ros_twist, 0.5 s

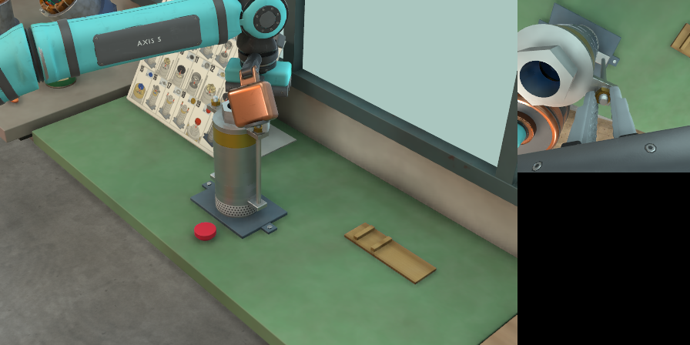R 832 -240 1029, 0 0 -100, 68 -73 0, 16. Camera 85 -1229 1779, 50 66 -57, 80 -60 0

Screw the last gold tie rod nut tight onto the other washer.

twist: {linear: {x: -0.002, y: -0.001, z: 0.001}, angular: {x: 0.00, y: 0.01, z: -0.08}}
gripper: {position: 0.007}
